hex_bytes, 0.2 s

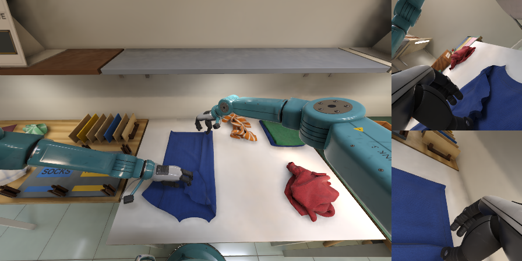R 40 488 475, 0 100 0, -78 0 63, 32, tips 15 24 124, 21 70 126, 4 70 125. L -51 505 204, 38 93 4, -92 38 -9, 35, tips 15 -22 125, 21 -71 125, 4 -72 125. Base. Head -1 46. Camera 1338, 0 72 70, 100 0 0

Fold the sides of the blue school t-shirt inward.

800800800800800800AC78008008008008008008008008007FF7FF7E2800800800A30800800800800800800800800800800800800800800
